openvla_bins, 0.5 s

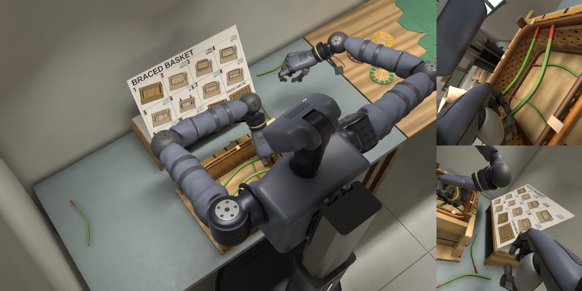R 247 -226 1827, -30 54 78, -93 -1 -36, 9, tips 17 30 107, 18 64 108, 7 44 74, -10 40 66, -21 39 60. L 157 44 1763, 19 45 87, -30 -82 49, 0, tips 18 -36 107, 19 -54 108, 7 -45 62, -10 -42 56, -21 -38 54. Base. Camera 2410, 0 -52 -86

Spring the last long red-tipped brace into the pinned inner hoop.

128 128 128 128 128 128 22 128 128 128 128 128 128 128 128 128 128 128 128 128 128 128 132 125 129 128 128 128 0 128 128 128 128 128 128 128 128 128 128 128 128 128 128 128 128 128 128
